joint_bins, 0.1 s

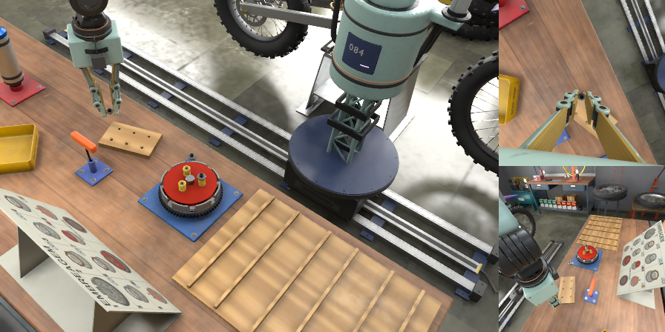R joints 25 57 78 0 45 -79, 881 -392 76, 1 0 -100, -81 58 -1, 19. Torso joints 167. Base. Camera 1454 472 960, -55 -37 -75, -61 79 6

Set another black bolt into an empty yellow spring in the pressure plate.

123 126 131 128 127 133 21 128 128 128 128
